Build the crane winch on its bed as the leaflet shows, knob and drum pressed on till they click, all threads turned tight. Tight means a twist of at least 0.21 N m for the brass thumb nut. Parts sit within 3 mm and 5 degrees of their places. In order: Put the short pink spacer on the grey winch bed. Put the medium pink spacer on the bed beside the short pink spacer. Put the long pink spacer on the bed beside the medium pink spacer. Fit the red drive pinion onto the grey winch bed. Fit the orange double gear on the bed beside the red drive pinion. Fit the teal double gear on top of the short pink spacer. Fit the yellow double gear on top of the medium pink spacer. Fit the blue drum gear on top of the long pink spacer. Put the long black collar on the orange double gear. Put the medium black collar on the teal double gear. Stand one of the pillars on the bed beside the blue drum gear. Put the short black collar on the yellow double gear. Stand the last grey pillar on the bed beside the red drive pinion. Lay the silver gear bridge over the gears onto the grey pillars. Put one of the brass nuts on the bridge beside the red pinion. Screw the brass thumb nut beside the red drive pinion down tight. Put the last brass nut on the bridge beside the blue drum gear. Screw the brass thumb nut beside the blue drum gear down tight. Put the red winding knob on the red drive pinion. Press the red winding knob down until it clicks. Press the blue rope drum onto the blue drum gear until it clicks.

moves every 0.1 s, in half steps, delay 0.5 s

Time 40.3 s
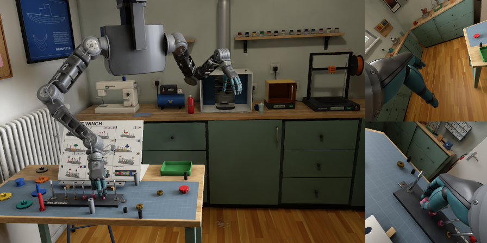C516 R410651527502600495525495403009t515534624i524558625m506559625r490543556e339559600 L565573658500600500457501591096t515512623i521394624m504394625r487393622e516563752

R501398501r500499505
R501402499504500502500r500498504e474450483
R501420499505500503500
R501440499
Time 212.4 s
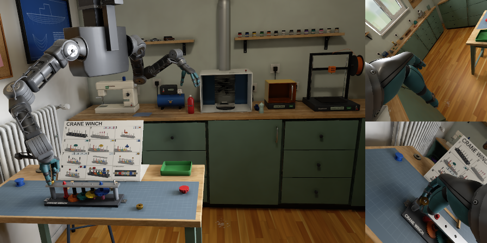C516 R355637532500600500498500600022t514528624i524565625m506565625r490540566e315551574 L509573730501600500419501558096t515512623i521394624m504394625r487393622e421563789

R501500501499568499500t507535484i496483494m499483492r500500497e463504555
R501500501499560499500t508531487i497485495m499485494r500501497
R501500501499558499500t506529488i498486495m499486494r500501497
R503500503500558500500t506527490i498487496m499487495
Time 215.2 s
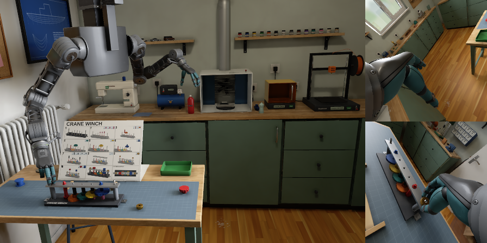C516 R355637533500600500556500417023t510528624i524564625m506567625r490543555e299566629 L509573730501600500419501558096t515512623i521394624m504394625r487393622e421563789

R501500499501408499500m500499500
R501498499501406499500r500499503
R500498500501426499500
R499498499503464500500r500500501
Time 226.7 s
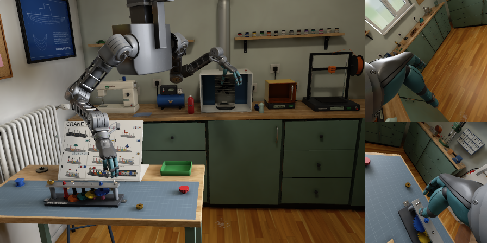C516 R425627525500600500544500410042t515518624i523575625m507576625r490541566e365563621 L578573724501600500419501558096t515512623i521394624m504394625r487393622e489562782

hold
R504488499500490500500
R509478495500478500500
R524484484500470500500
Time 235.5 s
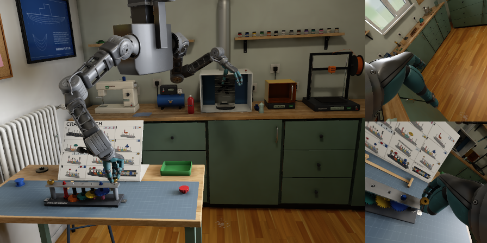C516 R424635525499600500527500596020t515528624i524562625m506564625r490543556e380547567 L577573724501600500419501558096t515512623i521394624m504394625r487393622e489562782

hold
R500500500500508500500
R499498499499516499500e489492502
R499498499499526499500t502518495m499492497
R499500499500538500500
R500500500500562500500t502517495i498491497
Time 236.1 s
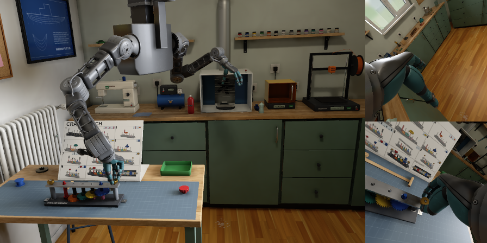C516 R424636525500600500527500596020t515528624i524563625m507564625r490543556e381548567 L577573724501600500419501558096t515512623i521394624m504394625r487393622e489562782

R500500500497584500500t502516495
R500500500497594500500t502515496
R500500500499596499500i499491497
R500502500499596499500e450506577
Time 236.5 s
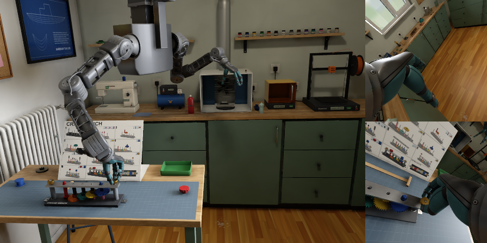C516 R424636525500600500544500590020t514529624i524563625m506564625r490543556e378547569 L577573724501600500419501558096t515512623i521394624m504394625r487393622e489562782

R500502500500596500500
R500500500500596500500
R499502501499596499500
R500502503499590499500e486524583
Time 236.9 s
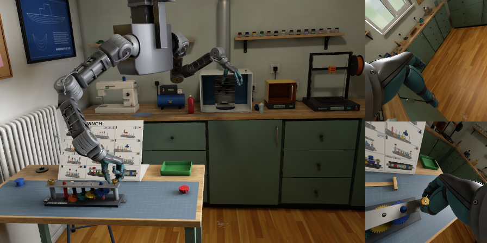C516 R424636525499600500586501551020t514528624i523563625m506564625r490543556e367549582 L577573724501600500419501558096t515512623i521394624m504394625r487393622e489563782

R500500503499584499500e510556595
R501500501499560499500
R501500501499528501500
R500500500
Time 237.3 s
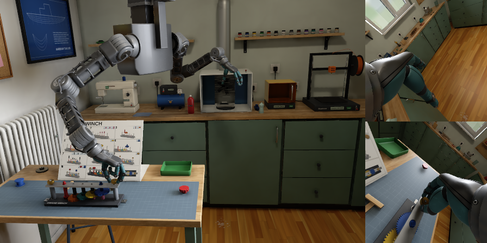C516 R424636525500600500596500473020t514528624i524563625m506564625r490543556e359548597 L577573724501600500419501558096t515512623i521394624m504394625r487393622e489562782

hold
Rt503514496m500492497
R500500500500498500500t501507499i499496499m500496499
R499500499500494500500t500499500i500501500m500501500
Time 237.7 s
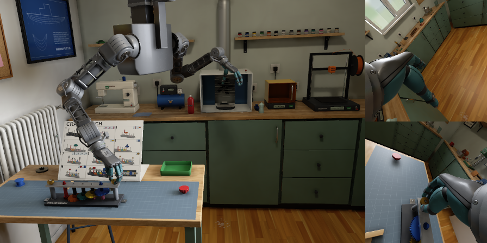C516 R424636525501600500576499435020t514529624i524563625m506564625r490543556e360556611 L577573724501600500419501558096t515512623i521394624m504394625r487393622e489562782

R497500500501470501500t500498500i500503500m500503500
R497502500501440501500t500496500i500504500m500505500e490470441
R497500497501418501500t500495500i500506500m500505500r500499503
R500500500501404499500t500497500i500506500r500498506
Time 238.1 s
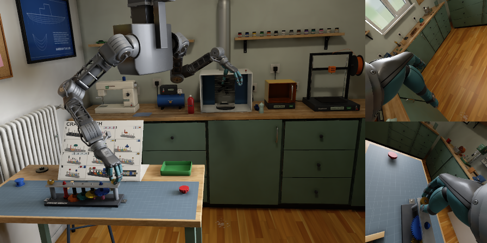C516 R424636525500600500577500436021t514528624i524563625m506564625r490543556e360557611 L577573724501600500419501558096t515512623i521394624m504394625r487393622e489562782

R501498499501394499500i500504500r500497506
R501498499501388499500t501500500i500501500r500499506
R501498499501386501500i500499500r500500504
R501500499501388501500r500500503
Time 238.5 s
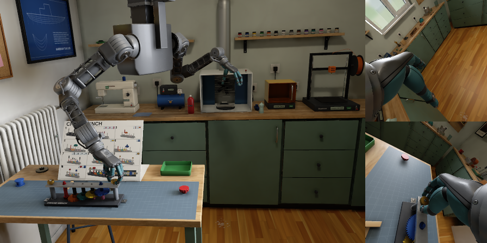C516 R424636525499600500597501477031t514523624i524570626m506570625r490542558e359552600 L577573724501600500419501558096t515512623i521394624m504394625r487393622e489563782

R500500497501388501500
R499500499501388501500
R500498500501388501500
R500500500500386503500
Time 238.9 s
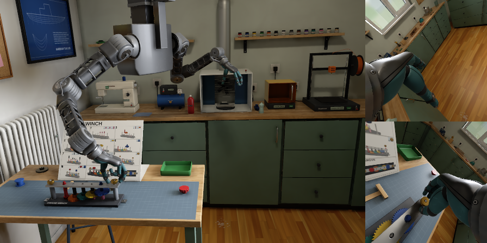C516 R424636525500600500588500547033t515523624i524572626m506571625r490540564e368550582 L577573724501600500419501558096t515512623i521394624m504394625r487393622e489563782

R500500500500394503500
R500500500500434503500
R500500500500476503500
hold
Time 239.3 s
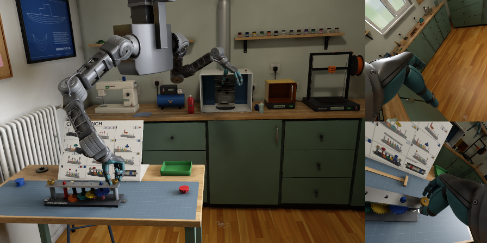C516 R424636525501600500525500597033t515523624i524571626m506571625r490540566e381548567 L577573724501600500419501558096t515512623i521394624m504394625r487393622e489563782

hold
R500500500500500500500
R500500500
Rt500504500i500494500m500495500
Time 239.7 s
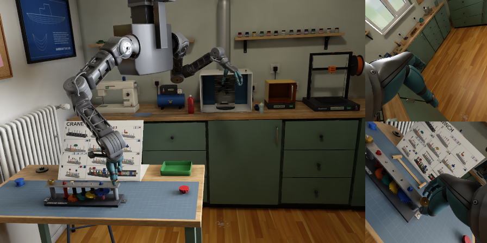C516 R424636525500600500475500597033t515523624i524571626m506571625r490540566e386548563 L577573724501600500419501558096t515512623i521394624m504394625r487393622e489563782

R503502500500502500500
R503502500500504500500t500504500i500494500m500495500
R500500500500506500500t500504500i500496500m500496500
R500500500500530500500t500504499i499497499m500497499
R500500500500570500500t501516495i498492497m500493496r500501498
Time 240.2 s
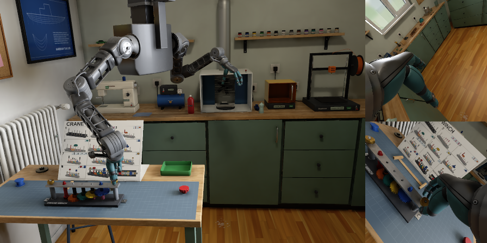C516 R424636525500600500475500597028t515525624i524568626m506568626r490540566e386548563 L577573724501600500419501558096t515512623i521394624m504394625r487393622e489563782

R497500500499600499500t503526491i498487495m500488494r500500497
R497500500499610499500t504526490i498486495r500500497
R499500501500612500500t505530488i498484495m500487495r500500497
R500498500500612500500r500500497
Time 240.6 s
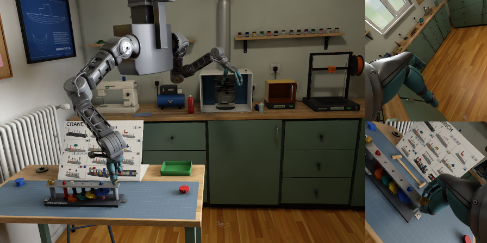C516 R425636525500600500492500600022t515527624i524565626m506565625r490540566e386548564 L577573724501600500419501558096t515512623i521394624m504394625r487393622e489563782

R500500503499612499500i497485495r500500497e436504579
R500500503499612499500t506525490i497487495m499488495r500501497
R499500501499612499500t506522492i497489496m499490496r500501497
R500500500497610500500t507519494i498491497m499491497
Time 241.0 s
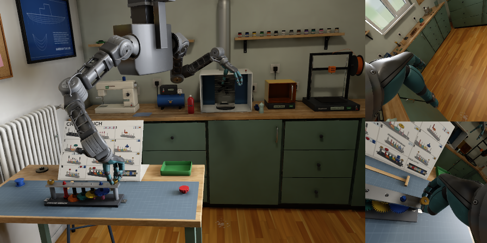C516 R424636525499600500559500581019t513530623i524563625m506564624r490540562e376549572 L577573724501600500419501558096t515512623i521394624m504394625r487393622e489563782

R501500501497604500500t506516495i498491497m500492497r500501498e468510587
R501498501499594499500m500493497e493538597
R501498501499586499500t503516495r500501499e517558600
R501498501497558500500r500501499
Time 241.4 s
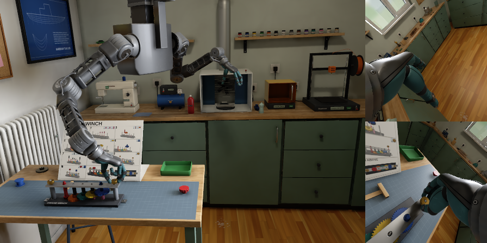C516 R424636525500600501600500501019t514530623i524564625m506564625r490541558e364551590 L577573724501600500419501558096t515512623i521394624m504394625r487393622e488562782

R503498500497524500500t503518494i498489496m500492496
Rt504520493i498488496m500491496
Rt504522492i497487496m500490496
Rt504523492
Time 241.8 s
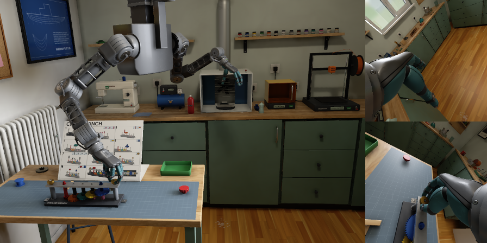C516 R424636525500600501579500439020t515529624i524564625m506564625r490542556e361557609 L577573724501600500419501558096t515512623i521394624m504394625r487393622e489563782

Rm499490496
hold
R503496500t504522492
Rt504521493m500492497
Ri499488496
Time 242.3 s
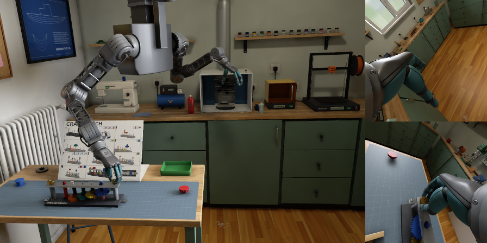C516 R424636525500600500576500435020t515529624i524564625m506564624r490543555e363560613 L577573724501600500419501558096t515512623i521394624m504394625r487393622e489562782

Rt504520493
Ri499489496
Rt502512497i499493498m500495498
R503498500500496500500t500502500i499499500m500499500
R504498502500478500500t500498500i499502500m500502500
R501498501501446501500t500497500i500504500m500504500
R500500500501422501500t501496500i500506500m500506500r500499502e495472429
